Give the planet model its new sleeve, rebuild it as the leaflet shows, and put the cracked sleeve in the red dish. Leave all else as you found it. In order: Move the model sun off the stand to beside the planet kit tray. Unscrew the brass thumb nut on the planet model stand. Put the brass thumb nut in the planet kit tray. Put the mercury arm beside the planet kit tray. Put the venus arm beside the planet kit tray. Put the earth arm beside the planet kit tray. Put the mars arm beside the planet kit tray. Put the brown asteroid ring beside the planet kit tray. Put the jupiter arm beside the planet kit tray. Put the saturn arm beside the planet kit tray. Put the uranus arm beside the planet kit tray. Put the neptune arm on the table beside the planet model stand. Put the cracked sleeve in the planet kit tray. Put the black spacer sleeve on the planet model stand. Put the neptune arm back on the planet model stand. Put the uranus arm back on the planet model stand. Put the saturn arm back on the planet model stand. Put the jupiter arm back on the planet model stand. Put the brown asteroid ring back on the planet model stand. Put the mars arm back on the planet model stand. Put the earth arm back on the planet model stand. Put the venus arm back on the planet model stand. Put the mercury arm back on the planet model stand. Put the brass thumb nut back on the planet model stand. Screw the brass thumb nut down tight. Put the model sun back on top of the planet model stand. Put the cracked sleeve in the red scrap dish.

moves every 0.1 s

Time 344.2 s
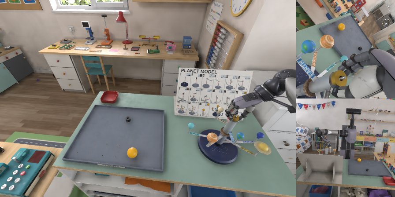C541 R590606335500600500400500504025t512518604i520556606m505556606r492534555e603573265 E492541

R499499499500503500500t500504500i500497499m500497499
R500500499500506500500t501513497i499494497m500494497r500500498
R500500499500524499500t502520495i499491496m499491496
R500500499500545499500t502519495i498490497m499490496r500500497
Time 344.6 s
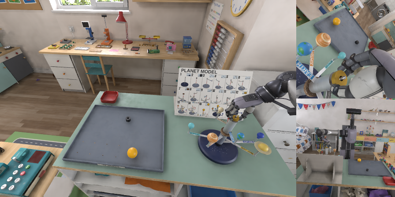C541 R591607334501600499402501522022t513521604i520555605m505556605r492534553e604574262 E492541

R500499499500560500500t502519495i498489497m499489496
R500499499501565500500r500500498
R500499500501566500500r500500498
R500499500501566500500t502517495r500500498e506515469
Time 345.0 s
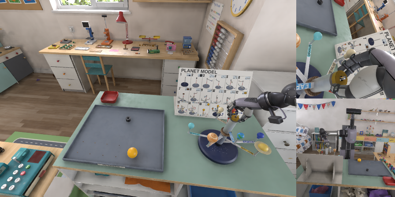C541 R591607335501600499447501585022t513521604i520555605m505556605r492534551e609582247 E492541

R500499499501566500500
R499499499501566500500r500500498
R499499499501566500500
R499499499501562500500
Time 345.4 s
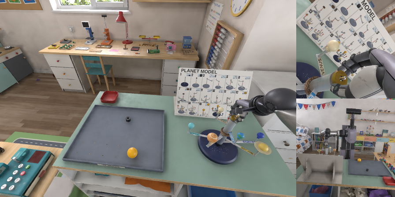C541 R590607335500600499525501597022t513521604i520555605m505556605r492534549e609584243 E492541

R500499499502544499500t501517495r500501498
hold
Rt501515496i499490497m500490496
Rt500512497i499492498m500492497r500501499
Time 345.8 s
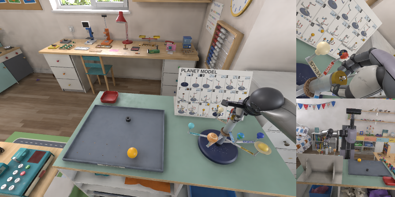C541 R591607335500600501551499586022t512521604i520555605m505556605r492535547e609582247 E492541

Rt501514496m500491496
Rt500512497i499493498m500493497
Rt500504499i500497499m500497499
R499499498499495500500t500499500i500501500m500501500r500499501
R499499498499475500500t500498500i500502500m500502500
R499500499499454500500t500497500i500503500m500503500
